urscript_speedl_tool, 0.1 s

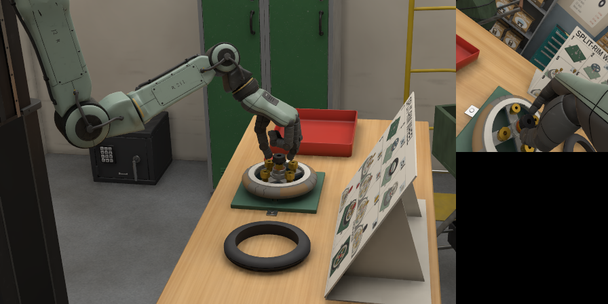R 88 701 1560, 0 100 0, 96 0 -28, 18, tips 19 30 149, 20 82 150, 8 52 89, -13 48 80. Camera 804, -2 41 91, 100 5 0

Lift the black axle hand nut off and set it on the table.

speedl(in_tool([0.000, 0.000, 0.000, 0.00, 0.00, 0.00]), a=5)
rq_move(224)
set_thumb([0.000, 0.030, 0.000])
set_index([0.000, -0.030, 0.000])
set_middle([0.000, 0.000, 0.000])
set_ring([0.000, 0.000, 0.000])
